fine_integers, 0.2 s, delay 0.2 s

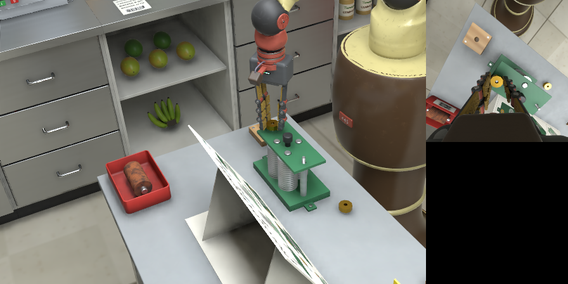R 520 112 145, 0 0 -100, -57 82 0, 29. Base. Camera 1118 1111 968, -32 -73 -60, -89 45 -9
52012,11239,14500,9329,-29995,55,2882,0,0,0

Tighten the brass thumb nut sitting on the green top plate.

52076,11360,14527,7394,-30620,27,4383,6,-8,-1
